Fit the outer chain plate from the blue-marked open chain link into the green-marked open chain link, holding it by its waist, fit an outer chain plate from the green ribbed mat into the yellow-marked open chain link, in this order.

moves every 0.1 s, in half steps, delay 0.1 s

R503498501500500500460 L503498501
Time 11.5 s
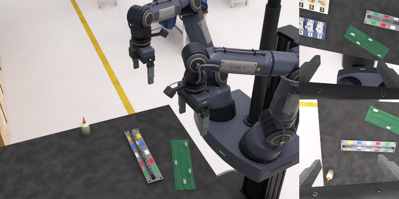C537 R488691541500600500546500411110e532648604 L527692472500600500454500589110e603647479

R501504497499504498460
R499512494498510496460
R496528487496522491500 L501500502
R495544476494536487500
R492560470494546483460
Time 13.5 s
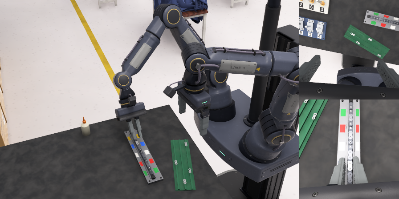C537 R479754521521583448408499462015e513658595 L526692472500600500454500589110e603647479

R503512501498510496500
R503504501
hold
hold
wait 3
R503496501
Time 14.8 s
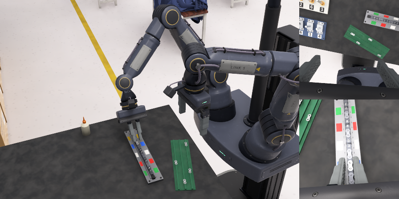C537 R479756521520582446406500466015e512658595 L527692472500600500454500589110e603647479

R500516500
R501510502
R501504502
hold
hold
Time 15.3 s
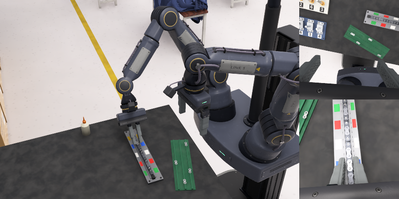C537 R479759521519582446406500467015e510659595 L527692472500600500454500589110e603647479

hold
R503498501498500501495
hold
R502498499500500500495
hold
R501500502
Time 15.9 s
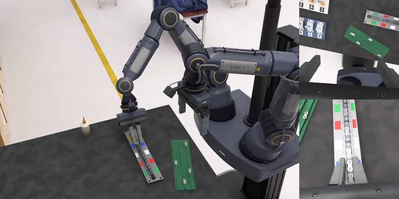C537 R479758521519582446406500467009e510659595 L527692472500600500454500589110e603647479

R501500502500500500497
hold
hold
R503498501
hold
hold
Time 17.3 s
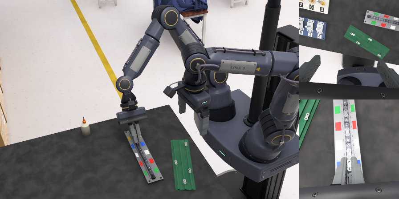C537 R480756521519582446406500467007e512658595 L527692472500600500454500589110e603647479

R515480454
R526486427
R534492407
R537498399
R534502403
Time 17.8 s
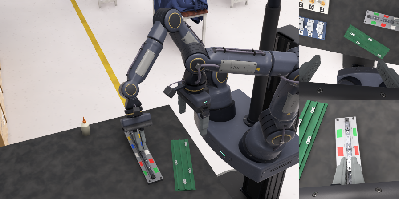C537 R487753501520582446406500466007e513659584 L527692472500600500454500589110e603647479

R529508419
R526510436
R517512458
R509512478
R503508492
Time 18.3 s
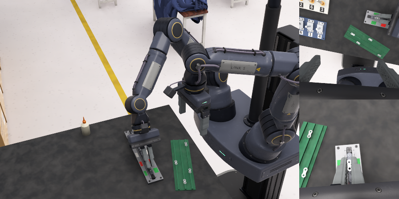C537 R492756486519582446406500466007e512662572 L527692472500600500454500589110e603647479

R502500499
hold
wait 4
R499500503
hold
hold
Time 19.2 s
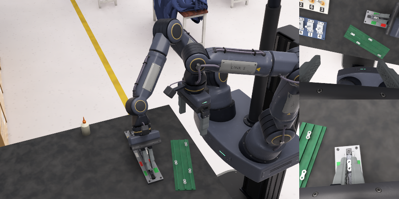C537 R492757485519582446406500467007e512662572 L527692472500600500454500589110e603647479

hold
R501500502
R501504502
R501506502
R503506501
R501508502
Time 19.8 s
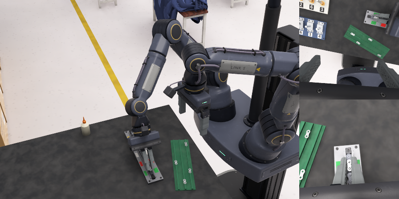C537 R492758485519582446406500467007e511663572 L527692472500600500454500589110e603647479

R501508502
R501504502
hold
hold
R501502502500500500508
R501500502
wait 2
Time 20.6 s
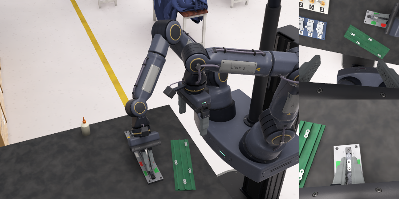C537 R492759485519582446406500467011e511663572 L527692472500600500454500589110e603647479

hold
hold
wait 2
R501488502
R504478503
R518474509500506500500
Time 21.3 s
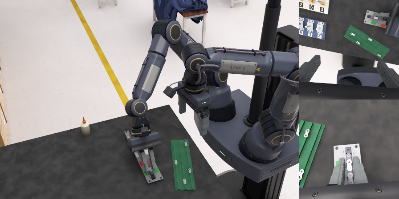C537 R492757485519582446406500467015e512662572 L527692472500600500454500589110e603647479

R533478517500512500500
R554484524500516500500
R570492532500520500500
R576502536500522500500
R571510536500522500500
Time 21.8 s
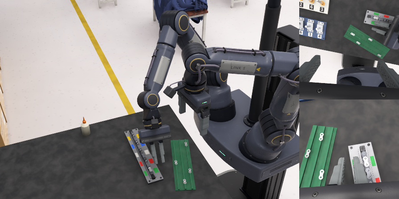C537 R504753491512582443402500480015e522653579 L527692472500600500454500589110e603647479

R556516528500518500500
R541520520500514500500
R524520513500510500500
R513516507500506500500
R506508504
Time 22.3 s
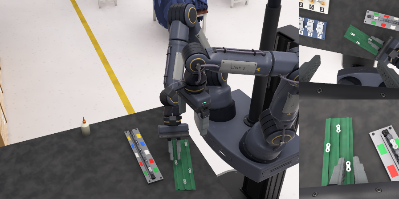C537 R516758497504582442400500494015e526651581 L527692472500600500454500589110e603647479

hold
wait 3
R500498500
R502498499
hold
hold
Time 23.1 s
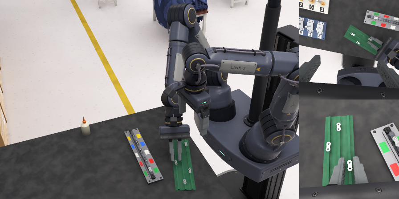C537 R516759497504582442400500494015e526652580 L527692472500600500454500589110e603647479

hold
R500508500
R500516500
R501516502
R501512502
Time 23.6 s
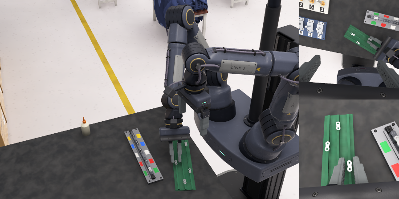C537 R516762497504582442400500494015e523653579 L527692472500600500454500589110e603647479

hold
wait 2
R503498501500500500495
hold
R501498502500500500495
hold
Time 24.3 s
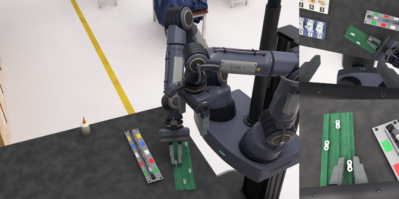C537 R516762497504582442400500494012e522653579 L527692472500600500454500589110e603647479

R501500502500500500497
hold
hold
hold
R501498502500500500497
hold
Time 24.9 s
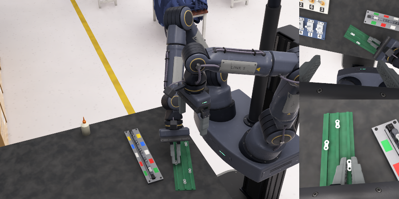C537 R516762497504582442400500494008e522653579 L527692472500600500454500589110e603647479

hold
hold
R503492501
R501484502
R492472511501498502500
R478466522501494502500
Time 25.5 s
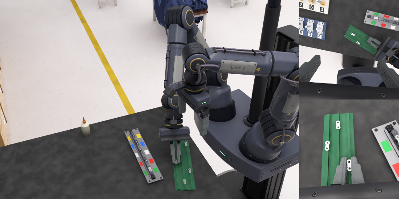C537 R516760497504582442400500494007e525652581 L527692472500600500454500589110e603647479

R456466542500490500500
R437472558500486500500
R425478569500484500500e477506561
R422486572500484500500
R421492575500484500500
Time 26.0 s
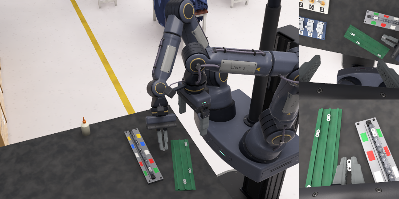C537 R500753510510582443402500483007e522652595 L527692472500600500454500589110e603647479

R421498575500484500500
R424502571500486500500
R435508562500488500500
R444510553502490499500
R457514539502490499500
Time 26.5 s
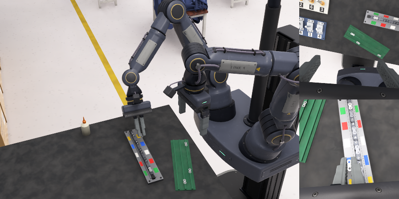C537 R480753529517582445405500470007e515656601 L527692472500600500454500589110e603647479

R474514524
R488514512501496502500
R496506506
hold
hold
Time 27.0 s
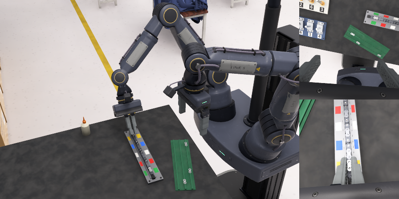C537 R475757533520582447406500465007e512658601 L527692472500600500454500589110e603647479

hold
R502502499
R503506501500502500500
R503506501
R501506502
R501508502
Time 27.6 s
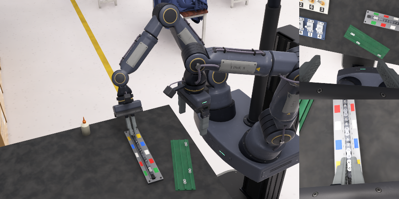C537 R475758533519582446406500466007e511659600 L527692472500600500454500589110e603647479

R501508502
R501506502500500500500
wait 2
R501502502500500500508
R501500502
hold
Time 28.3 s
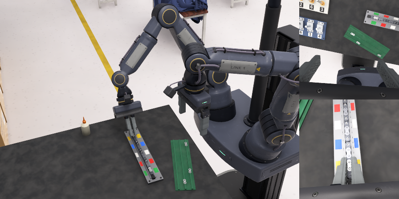C537 R475758533520582446406500466007e511659601 L527692472500600500454500589110e603647479

L503498501
hold
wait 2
R502498499
hold
hold
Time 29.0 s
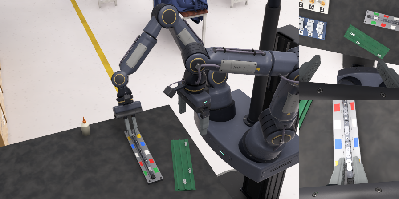C537 R475759533520582446406500466015e511659600 L527692472500600500454500589110e603647479

hold
R503490501
R503480501500500500535
R500460504
R498444510
R495424518
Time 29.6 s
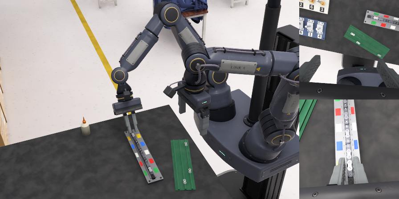C537 R474751534520582446406500466023e515656602 L527692472500600500454500589110e603647479

R493414526
R492422529
R493438526
R496466515
hold
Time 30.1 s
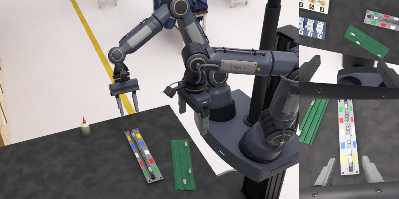C537 R472734540519582446406500466050e523652607 L527692472500600500454500589110e603647479

hold
hold
R503498501
hold
hold
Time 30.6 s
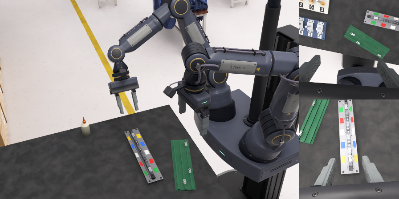C537 R472734540520582446406500466050e523652607 L527692472500600500454500589110e603647479

R503498501
hold
hold
hold
hold
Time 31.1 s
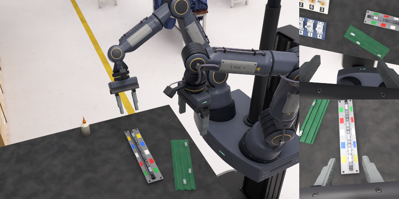C537 R472734540520582446406500466050e523652607 L527692472500600500454500589110e603647479

done
